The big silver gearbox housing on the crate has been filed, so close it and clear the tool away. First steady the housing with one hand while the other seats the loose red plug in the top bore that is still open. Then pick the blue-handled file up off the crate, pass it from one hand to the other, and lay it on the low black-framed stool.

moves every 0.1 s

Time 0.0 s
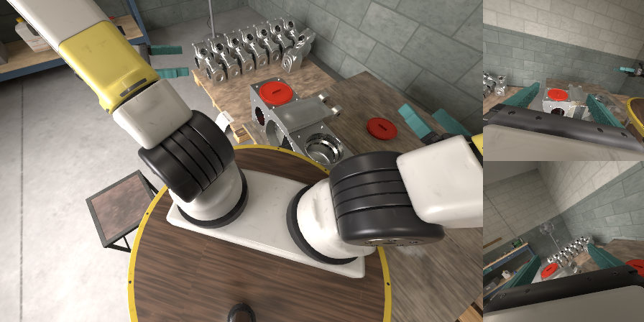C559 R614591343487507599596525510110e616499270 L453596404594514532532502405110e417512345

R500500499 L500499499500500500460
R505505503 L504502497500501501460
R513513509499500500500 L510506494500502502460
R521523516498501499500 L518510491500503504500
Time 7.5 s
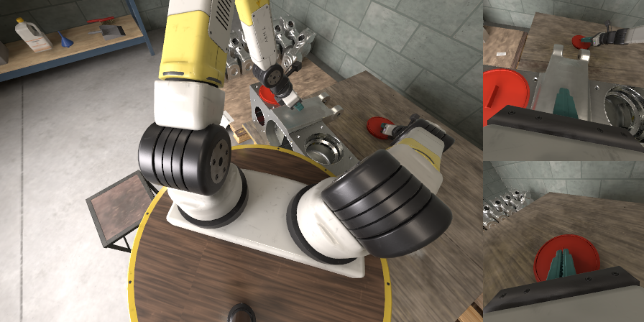C559 R691703429519559579597500477003e623611331 L561647402560576523536500407000e490513372

R498498498
R496488497
R492474495500499500500
R485461491500496500500
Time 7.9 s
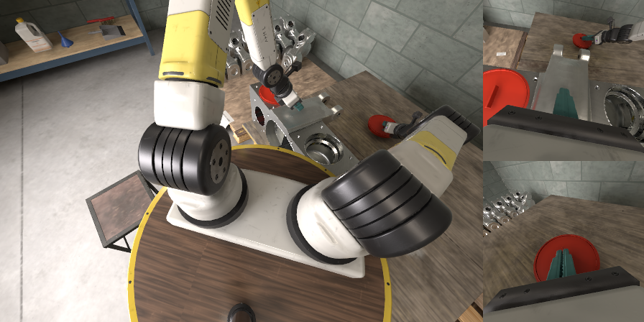C559 R689697427518559579597499478003e627599331 L560647402560576523536500407000e490513372

R476457486500492499500e518433496
R470457481500488499500
R467460479500486499500
R466462477501485499500
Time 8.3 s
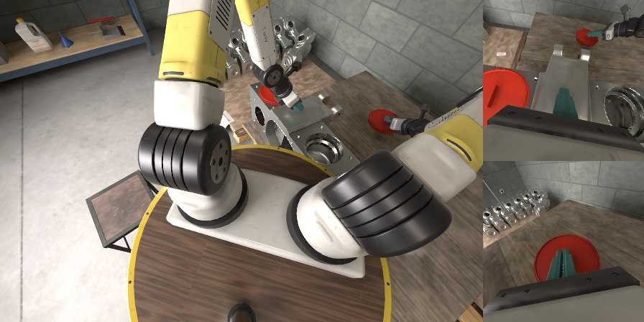C559 R678681420508558581600497492003e634571328 L561647402560576523536500407000e490513372

R465463477501485499500
R465463476500485499500
R465463476500485499500
R464465476501485499500
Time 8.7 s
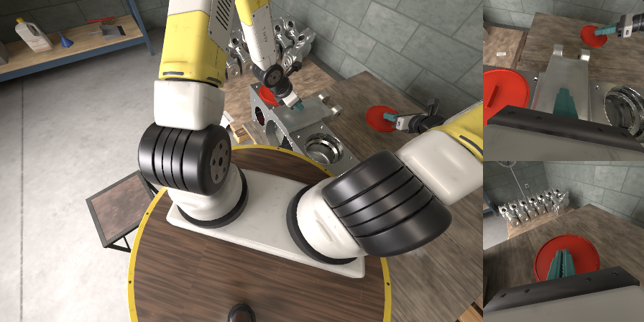C559 R664666410492558581599495513003e635552322 L561647402560576523536500407000e490513372

R463466476501485499500
R461468475500485499500
R460470474500486499500
R459473474500487499500
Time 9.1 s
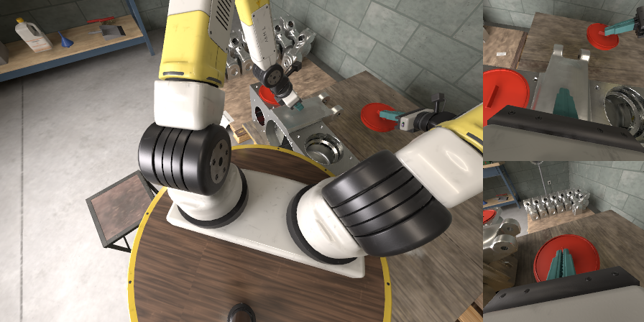C559 R645651398476558578593492535003e632536317 L561647402560576523536500407000e490513373

R458475473500487499500
R457477473500488499500
R456480473501488500500
R455483473501489500500
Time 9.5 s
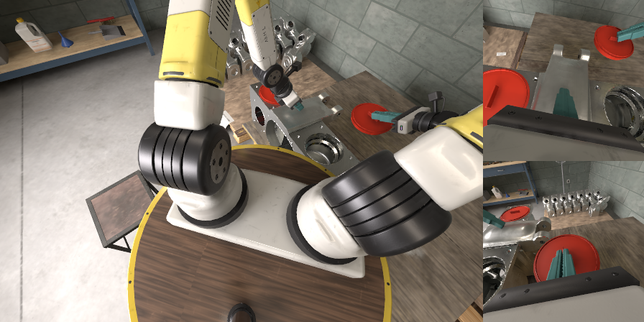C559 R626642387463557573586491550003e627523313 L561647402560576523536500407000e490513373

R455485473500490499500
R454487473500490499500
R453489474500490500500
R453491474500491500500
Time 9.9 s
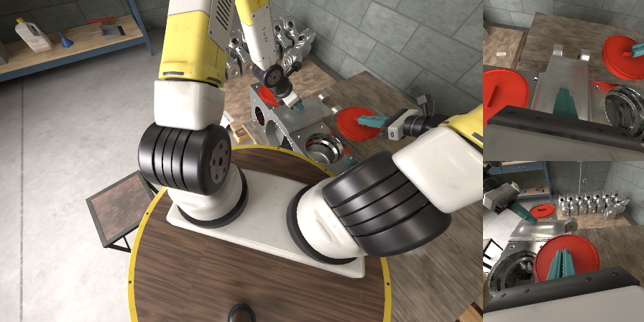C559 R607636376455558568578489561003e623514309 L561647402560576523536500407000e490513373

R453491474500491499500
R455494474500492499500
R459498476500493500500
R466505480500495500500e500502505
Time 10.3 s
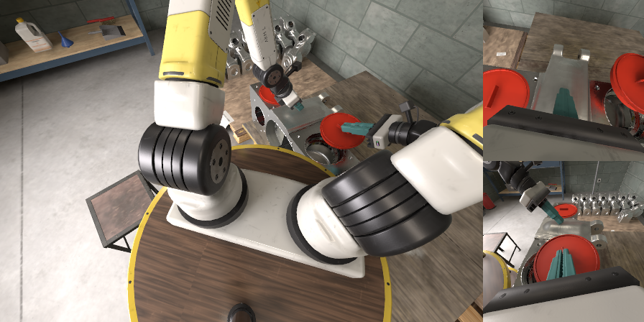C559 R588635365449558563571488569003e619509306 L561647402560576523536500407000e490513373

R472512483500496500500
R477515486
R482515489
R487512492
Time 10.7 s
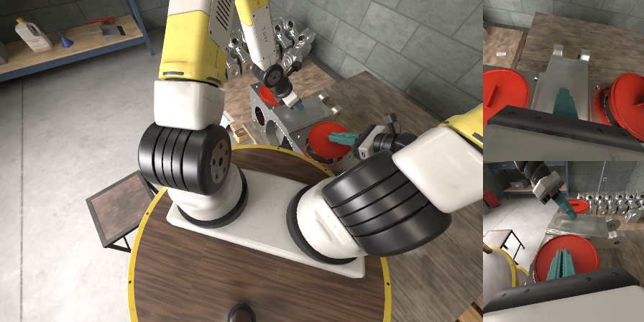C559 R579642360447558561569488571003e622514309 L561647402560576523536500407000e490513373

R491508495
R495504497
hold
hold
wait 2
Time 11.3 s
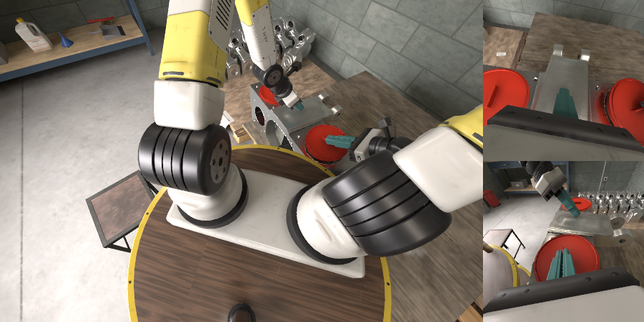C559 R577643359447558561569488571003e624517310 L561647402560576523536500407000e490513373

hold
R501500500
R501501500
hold
hold
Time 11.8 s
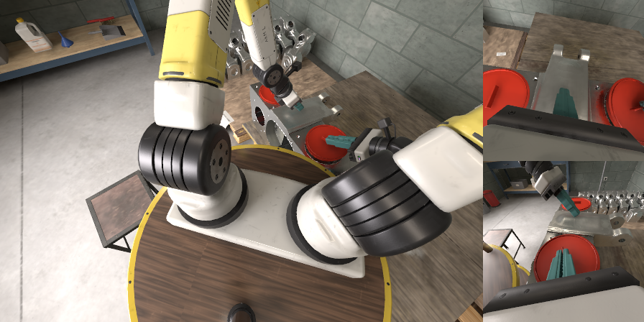C559 R578644359447558561569488571003e624517310 L561647402560576523536500407000e490513373

hold
R500502498
R501506497
R500507498
R498505498
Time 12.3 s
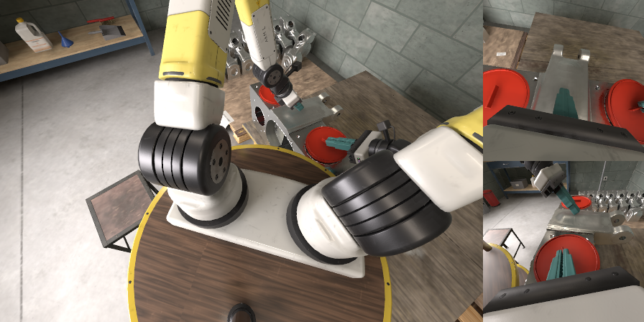C559 R578646359447558561569488571003e626519310 L561647402560576523536500407000e490513373

R497503497
R496501496
R495500496
R496500496
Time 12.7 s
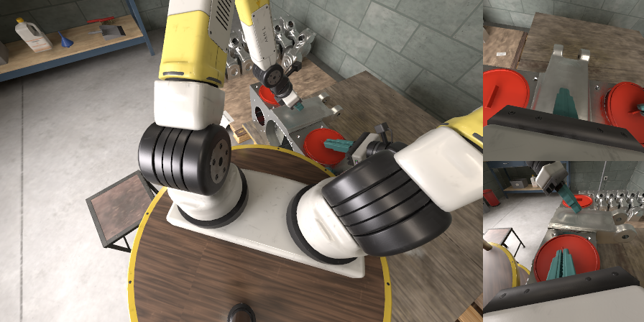C559 R577647357447558561569488571003e627521311 L561647402560576523536500407000e490513373

R498501497498500502500
R499503499495500504500
R499504500494500505500
R500505500494500505500
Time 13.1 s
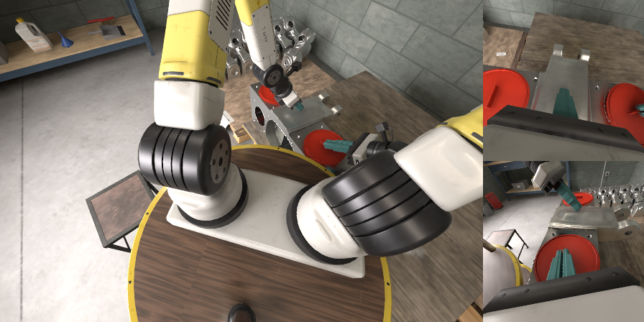C559 R577648357444559559570495571003e626521312 L561647402560576523536500407000e490513373

R500506500
R500507500499500501500
R500507500
R500506500
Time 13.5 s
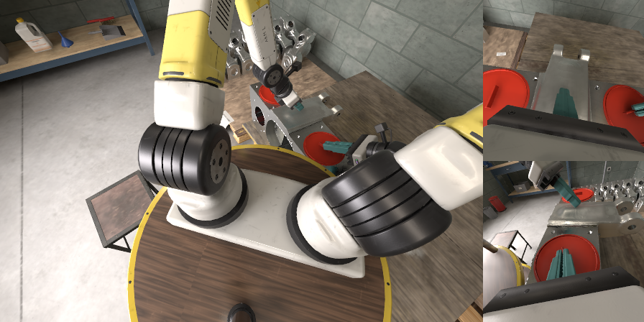C559 R577651358442559557570500571003e627524313 L561647402560576523536500407000e490513373

R500506500
R500507500
hold
hold
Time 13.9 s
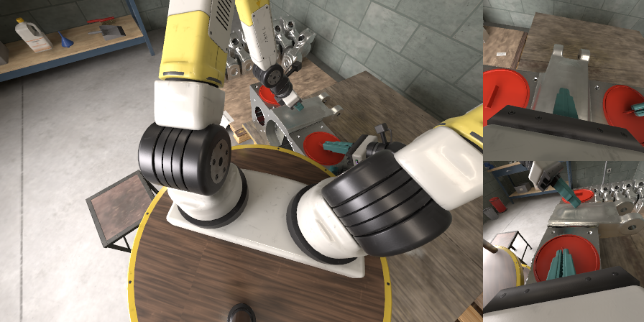C559 R577651358442558557570499571003e628524314 L561647403561576523536500407000e490513373

R500500500500500500500
hold
R499500500
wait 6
R499499499500500500540
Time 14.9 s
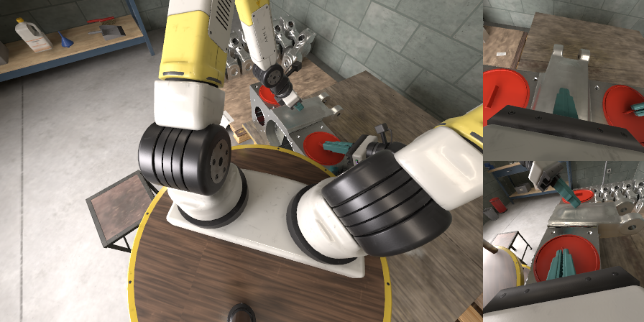C559 R577651358442558557570500571003e628524313 L561647402560576523536500407000e490513373

R499499499500500500540
R500499500500500500540
R500499500500500500540
R499500500500500500540
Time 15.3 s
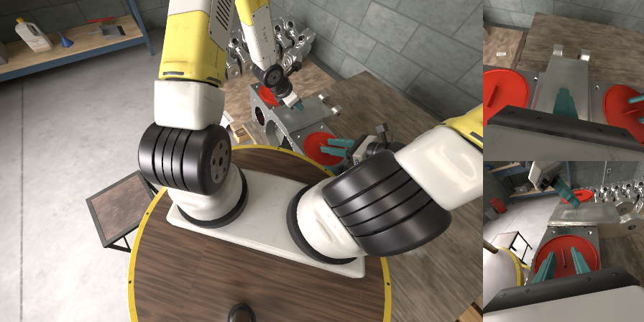C559 R577651358442558557570500571043e628524313 L561647402560576523536500407000e490513373

R499500499
hold
hold
hold
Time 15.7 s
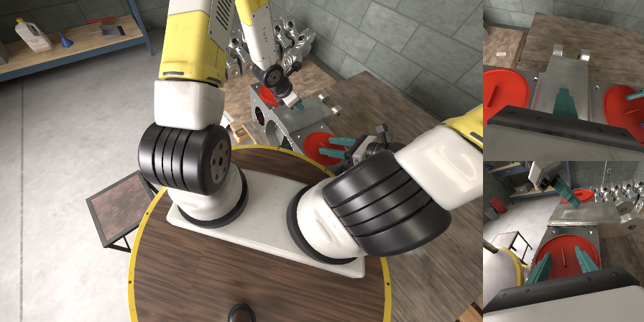C559 R577651358442558557570500571055e628525313 L561647402560576523536500407000e490513373

hold
R500498499500500499500 L499504499
R502492497 L497494498
R505484494499500499500 L493481497
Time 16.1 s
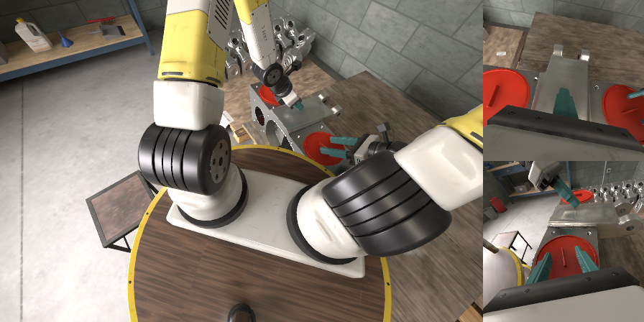C559 R578649357442558557570500571055e627523312 L560645402560577523536500407000e489512372

R511476484498501499500 L484468495
R517473474498501499500 L472463493
R522484465497502499500 L460473491500501500500
R524498459496503500500 L451487491
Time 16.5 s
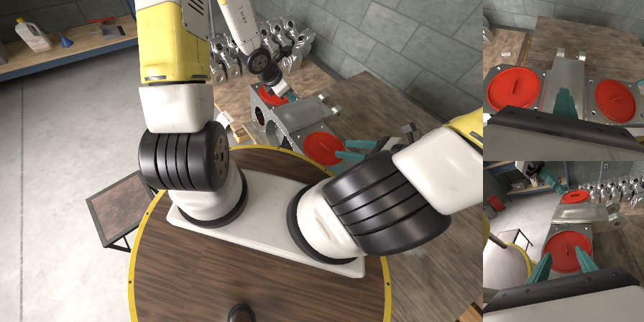C559 R587640345445562556572501569055e622511304 L546632399560577523535500406000e475501364

R525507457496504500500 L448495491500501499500e450497492
R525512456495504499500 L448497490
R522516455495504499500 L447498491500501499500
R519520456495504499500 L447498491
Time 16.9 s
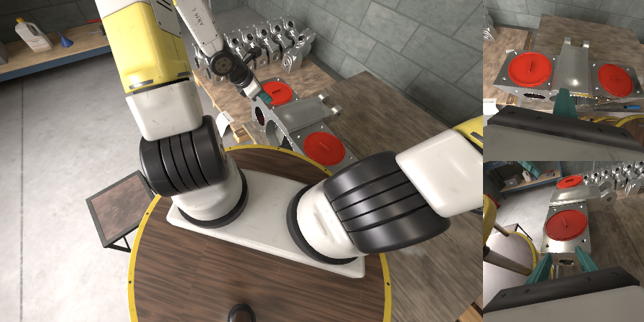C559 R598646326449566555577505564055e627513295 L523631395561576522534500406000e455499358

R515525458495504499500 L447498491500501500500
R512530459495504499500 L447498490
R508534461495504499500 L447499490500501499500
R505537463496503499500 L448498490
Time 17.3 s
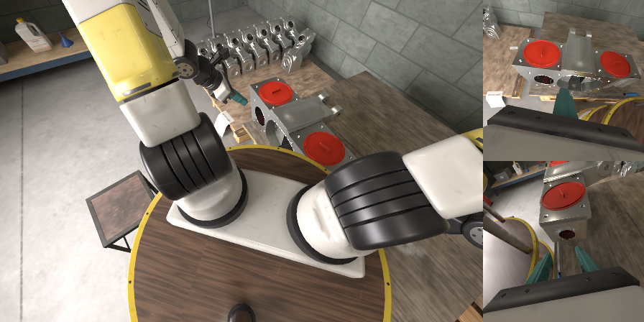C559 R602660308453570554580509559055e636524288 L500630392562575522534500406000e443497349

R502539466496503499500 L448498491500501500500
R500540467495503499500 L448498491500502500500
R499539469496503499500 L449499491
R499536472496503498500 L452498492
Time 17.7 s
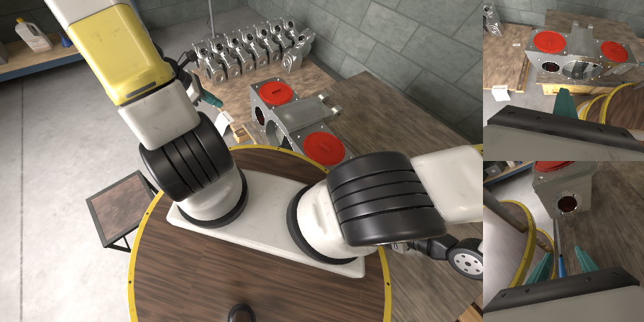C559 R603678295456573552583511555055e644541280 L478629388563575521532500405000e437496343

R499531476496503498500 L460498493
R499524481497502499500 L467499494500501500500
R499517486 L476499496
R499511491499501500500 L485499497
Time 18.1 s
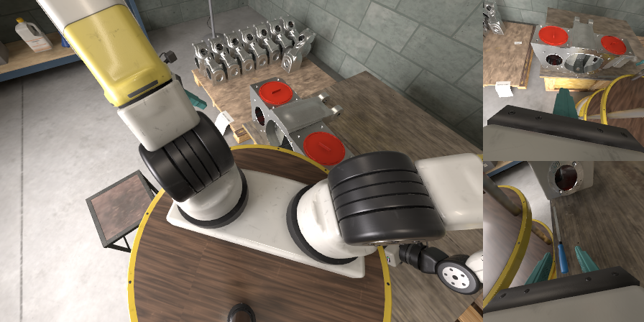C559 R602687287458576550584512552055e647552274 L465629386563575521531500405000e434496341

R500505495 L492500498
hold
R500500499
hold
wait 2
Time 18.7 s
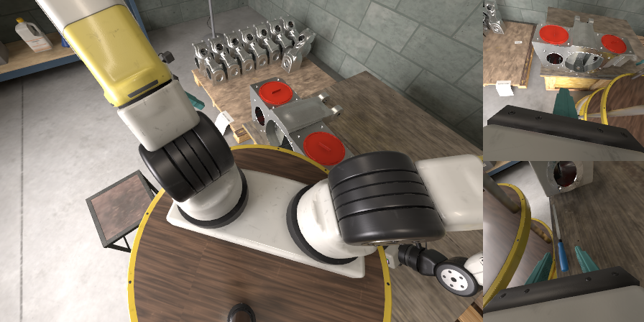C559 R602688287458576550585512552055e648553273 L464629386563575520531500405000e433496340

R493507503500500499483
R486516507
R482523509500499500500
R481526510
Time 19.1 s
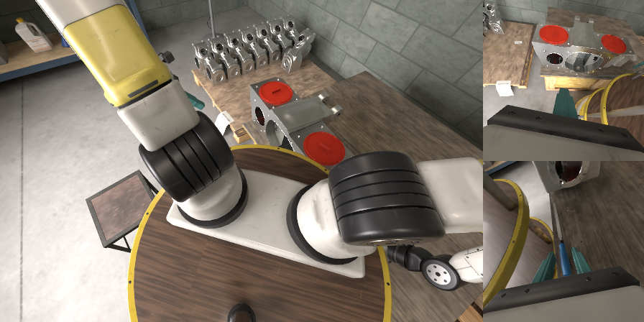C559 R599693289459576550585512552039e649560272 L464629386563575520531500405000e433496340

R484525509
R489522505
R494518503
R497514502
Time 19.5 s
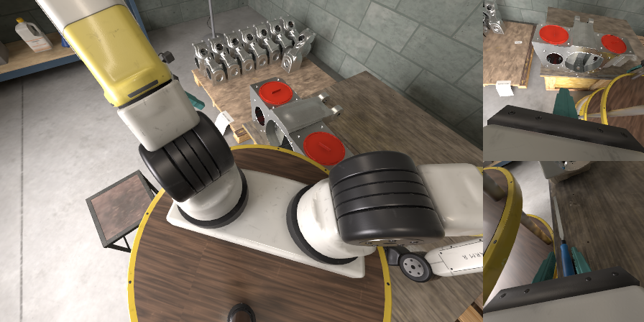C559 R592705292458576550584512552038e649571270 L464629386563575520531500405000e433496340

R499511501
R499509500
R499505500
hold
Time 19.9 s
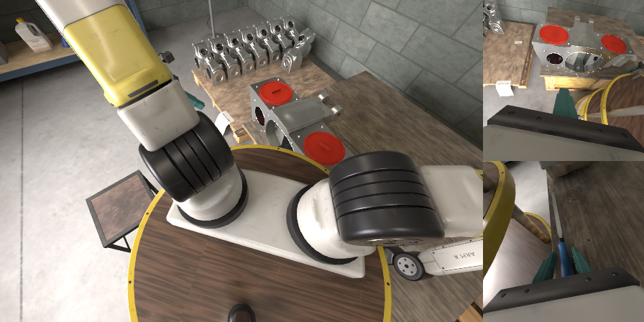C559 R592709293458576550584512552038e649575270 L464629386563575520531500405000e433496340

hold
hold
R500500499500500500462 L499499499500500500540
L499499499500500500540
L500500499500500500540
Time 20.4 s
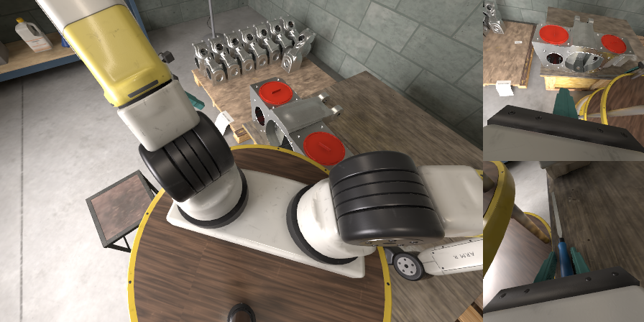C559 R592709293458576550584512552024e649575270 L464629386563575520531500405000e433496340

L500500499500500500540
L500500499500500499540
R500499500 L499499499500500499540
L499499500500500500535
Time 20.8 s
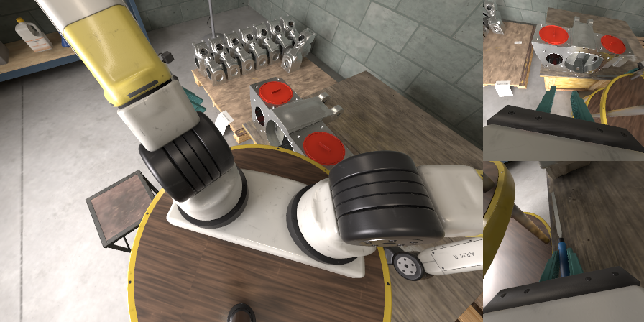C559 R592709293458576550584512552020e649575270 L464629385563575520531499405047e433496340

hold
hold
hold
R499492499500499500500
R499480499500497500500
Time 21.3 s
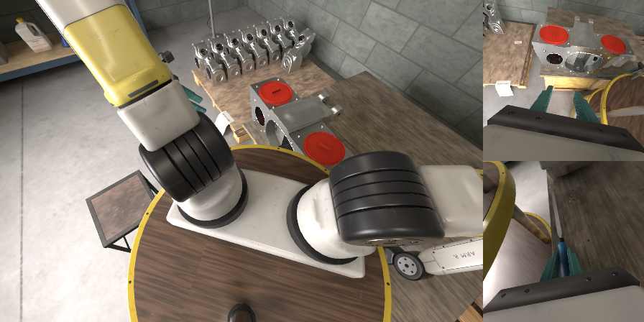C559 R592708293458576549584512553020e649574270 L464629386563575520531500405050e433496340

R499466499500495500500
R498454498500493500500
R498448498500493500500
R497446498501493500500
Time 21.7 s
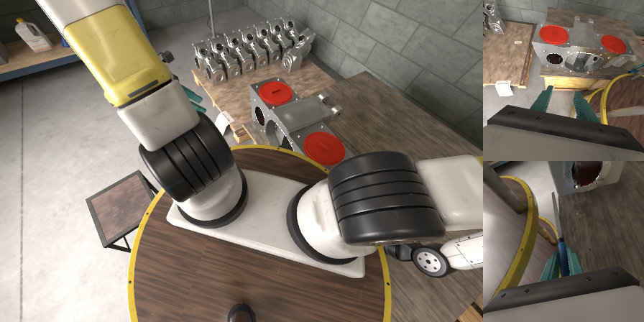C559 R592692292455577546580512559020e648554276 L464629386563575520531500405050e433496340

R497446498501492501500
R496446499500492501500e480446528
R495447505500491501500
R494449513501489501500
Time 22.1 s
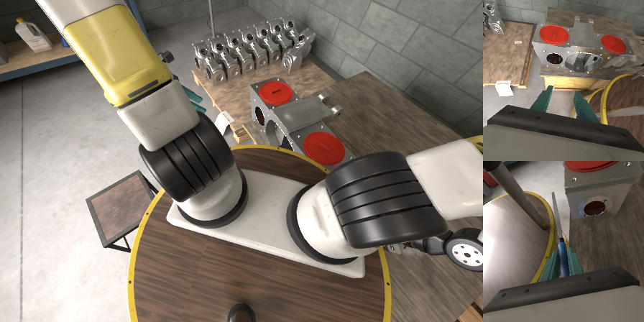C559 R590666293449577539571512569020e639530286 L464629386563575520531500405050e433496340

R493455523500487501500
R491461532500486501500
R490466538500486501500
R490471542501486500500
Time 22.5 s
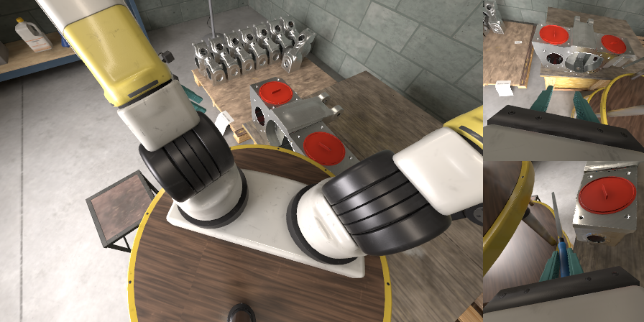C559 R587648306442577528556512582020e622510302 L464629386563575520531500405050e433496340

R490476545501485500500
R491480546500485501500
R491483547500486501500
R491485548501487500500
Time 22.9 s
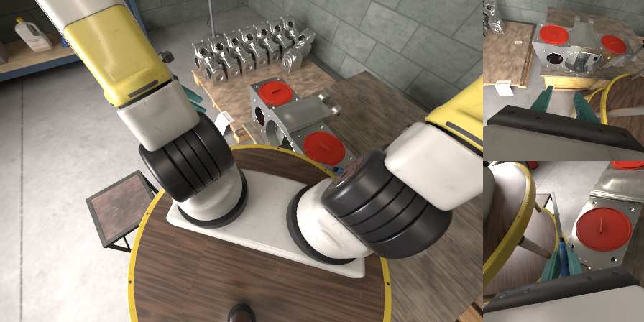C559 R583639326437576514536513593020e607501314 L464629385563575520531500405050e433496340

R490486548501487500500
R490487549501486500500
R489489548501486500500
R486490548500487500500
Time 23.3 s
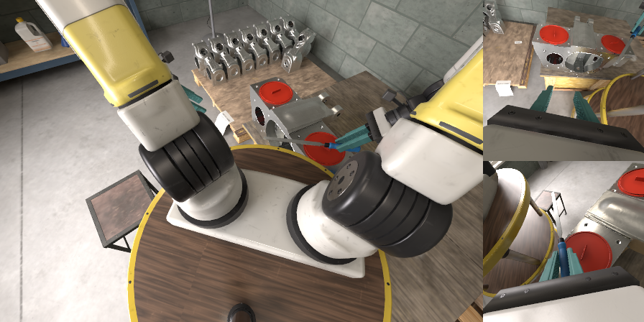C559 R579634345436577502518512598020e597500324 L464629385563575520531500405050e433496340

R483491547500487501500
R480492546501487501500
R477494544501488500500
R473495542501489500500
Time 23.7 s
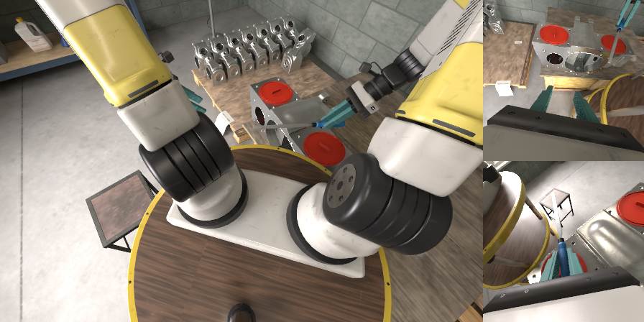C559 R570630368437576487496513599020e588504335 L464629385563575520531500405050e433496340

R468497539501489500500
R463500535500490500500
R458502530500492500500
R455504525501493500500
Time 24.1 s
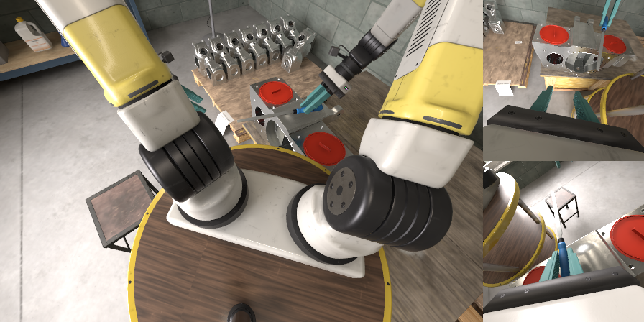C559 R554630384440576478480513597020e579510346 L464629385563575520531500405050e433496340

R452506518501494501500
R451508513500496501500
R450509509500498500500
R449510505501498500500
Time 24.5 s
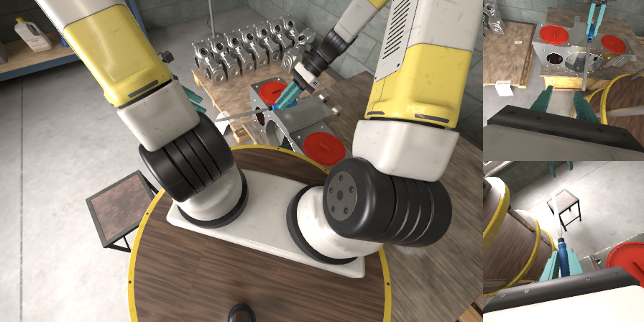C559 R532634391441576473474513596020e568514352 L464629385563575520531500405050e433496340

R448511503
R449511503500499500500e471511512
R450510503
R452510502501499501500
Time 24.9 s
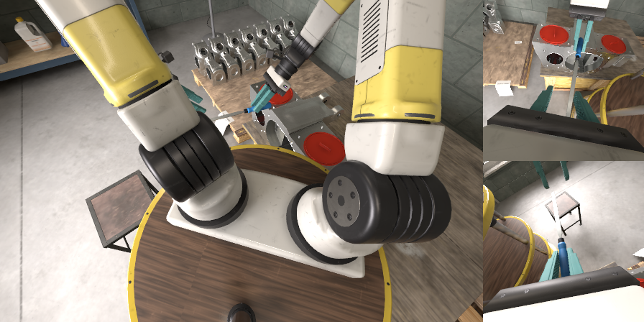C559 R509639393442576472471513595020e556518357 L464629385563575520531500405050e434496340

R458509502501498501500 L504504499
R465507502 L509513501
R474505501 L512520503
R483503500 L512522503501499500500
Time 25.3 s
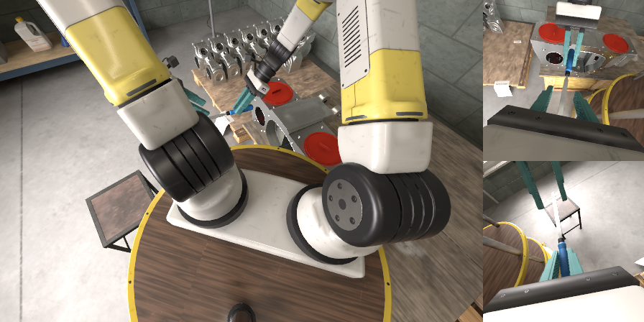C559 R493643394442576471469512594020e548522359 L467634386563575520531499405050e432500344

R491501500 L510521502
L508519501
R500499499 L506515501
L505511500
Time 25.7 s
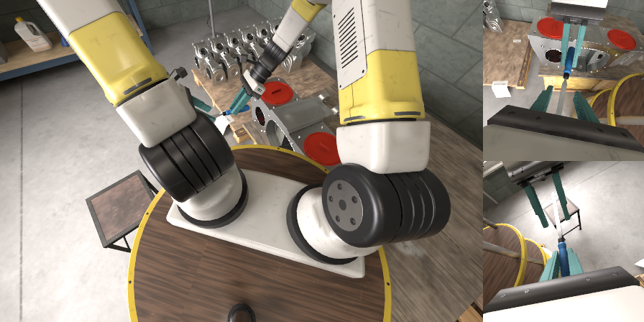C559 R490644394442576472470512594020e547523360 L471643387563575521532500405050e427507349

L503507499
hold
hold
hold
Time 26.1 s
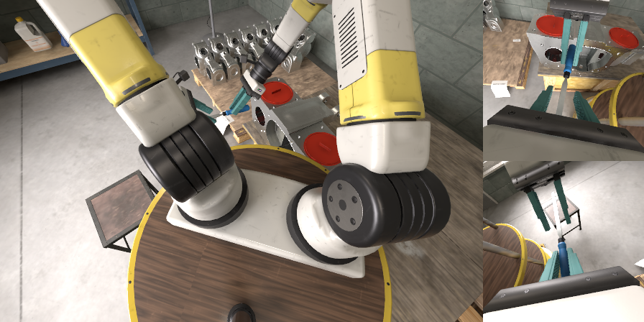C559 R490644394442576472470512594020e547523360 L471645387563575521532500405050e426509350

hold
hold
R501498499 L502499499
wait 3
L501499499500500500460
L501499499500500500460
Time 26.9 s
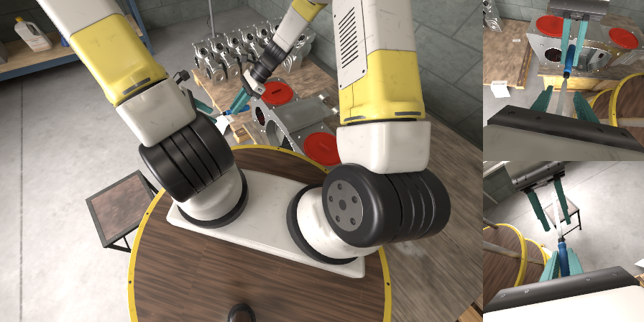C559 R491643394442576472470512594020e547523360 L472645387563575521532500405050e427508350

L500499499500500500460
L500499499500500500460
L501499499500500500476
R501499499 L501499499
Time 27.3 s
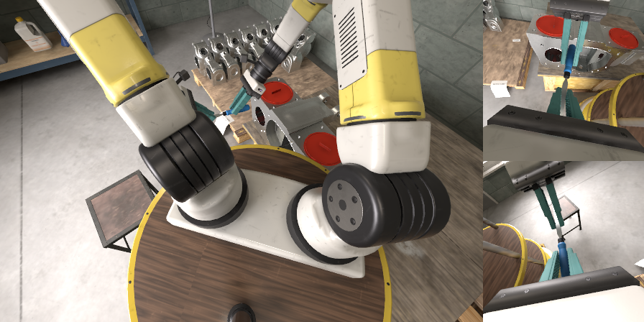C559 R491643394442576471470512594020e547523360 L472644387563575521532500405012e427508350

hold
hold
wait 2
R501500499500499500540
hold
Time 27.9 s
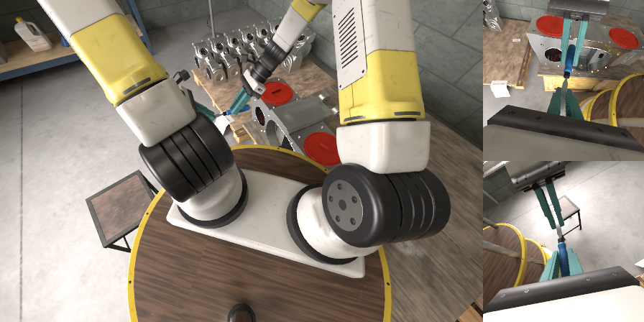C559 R491644394442576471469512594020e547523360 L472645387563575521532500405012e427508350

hold
R501499498
hold
hold
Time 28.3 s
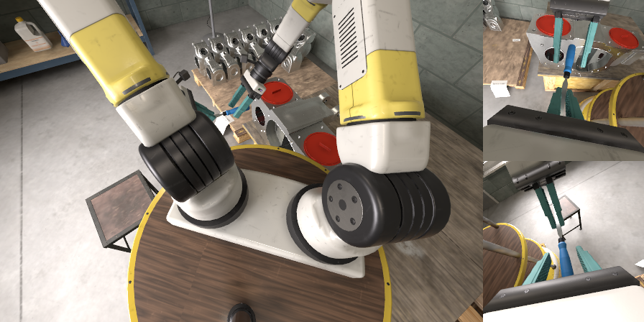C559 R491644394442576471469512594060e547523360 L472645387563575521532500405012e427508350

R500499499
hold
R503493500
R507482502
R513472505 L495503497500499500500e492505498
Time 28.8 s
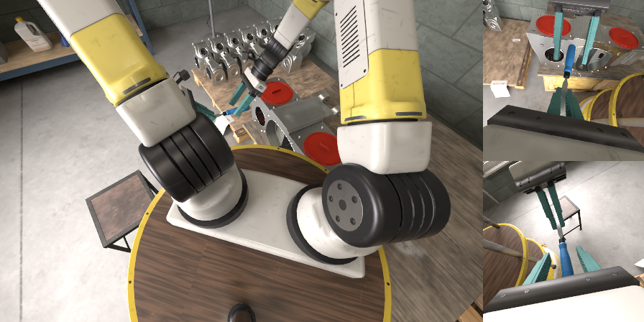C559 R492640394442576471469512594060e547521359 L472645387563575521532500405012e427508350

R518466507 L485510493500496500500e483510496
R520467509 L474518488501492500500e475517494
R521474509 L465525484500489500500
R518482508 L459528482500487500500
